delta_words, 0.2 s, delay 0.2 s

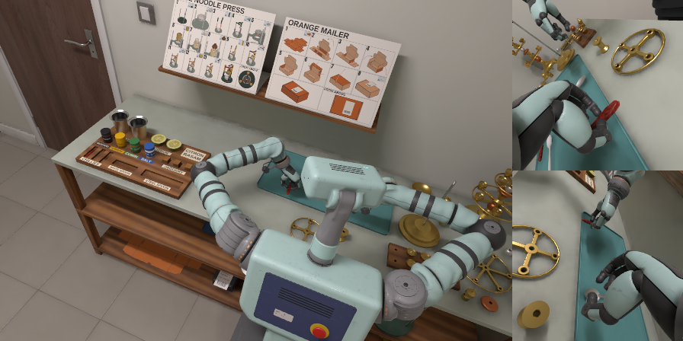R 424 933 778, 1 100 -1, -57 2 82, 10, tips 14 24 91, 15 55 92, 5 37 63. L 230 994 910, 1 100 0, -93 1 37, 2, tips 14 -27 90, 15 -47 92, 5 -37 55. Base. Camera 1056, 7 70 71, 100 -9 0

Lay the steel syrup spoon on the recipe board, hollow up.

R right 1 tipaway 0 close 1t500500500m500500500 L right 1 tipaway 0 close 2t500495498i501503498m500500500 B490589506
